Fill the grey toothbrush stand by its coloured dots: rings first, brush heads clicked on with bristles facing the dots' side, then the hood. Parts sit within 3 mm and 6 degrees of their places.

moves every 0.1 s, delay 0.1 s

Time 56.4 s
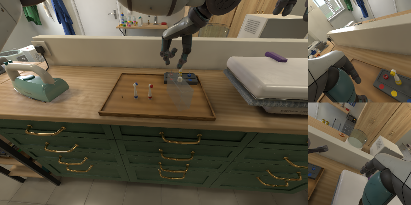C541 R588506345500600500532500595119t521486652i530630654m506630655e647503242 L519552372499600503581503441019t521469653i523414655m508445593e430486333

L460505456497480500500t500496499i500504499m500500498e472490489
L465507461497483500500t500499500i500501500m500501500e474498493
L473510471498488500500t500501500i500499500m500501500
L484510483t500498500i500502500m500500499
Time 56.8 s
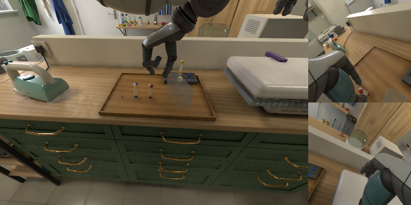C541 R588506345500600500532500595119t521486652i530630654m506630655e647503242 L503553354500600502593501464016t521467653i523417654m508445592e418481328

L494506493t501493499i501507499m500500496
L499502498t501491498i501509498
Lt500501501i500498501m500500502
Lt499504501m500500503
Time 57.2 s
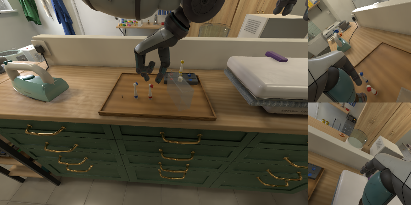C541 R588506345500600500532500595119t521486652i530630654m506630655e647503242 L498556348500600501596500470007t522462652i524423654m508446589e415482328

L499501501
L496506506
L493512512499500500500m500500501
L493517512
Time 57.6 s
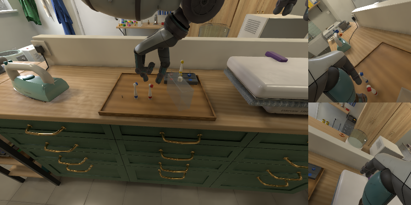C541 R588506345500600500532500595119t521486652i530630654m506630655e647503242 L497556349500600500595500470014t521466653i523418655m508446592e415483328

L495518508
L498518503500501500500
L500516500
L500510499
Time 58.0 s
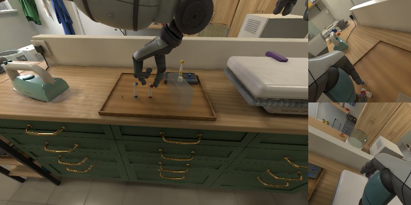C541 R588506345500600500532500595119t521486652i530630654m506630655e647503242 L495563352500600499595500470014t521466653i523418655m508446593e413487329

hold
hold
L500500500t500499500i500503500
Lt500496500i500506500
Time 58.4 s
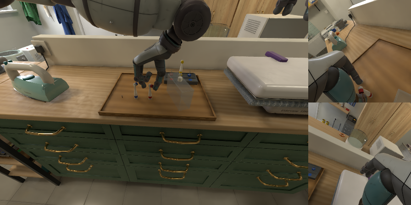C541 R588506345500600500532500595119t521486652i530630654m506630655e647503242 L495566352500600499595500470014t521466653i523418655m508446593e413488330

Li500506500
Lt500496500i501506500
Lt500496500i501506500
Li501506500
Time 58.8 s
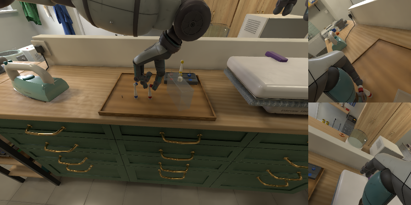C541 R588506345500600500532500595119t521486652i530630654m506630655e647503242 L495566352500600499595500470006t522462653i524425655m508446593e413488330

Lt500496500i501506500
Lt500498499i500504498
Lt501490497i502511496m500500497
Lt502482494i503517493m500501496
